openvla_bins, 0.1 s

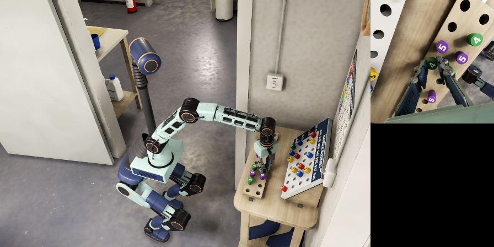R 395 219 1592, 12 73 67, -92 34 -21, 24. Base. Camera 2115, -10 -73 -68

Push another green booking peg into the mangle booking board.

127 120 121 127 130 126 0 128 128 128
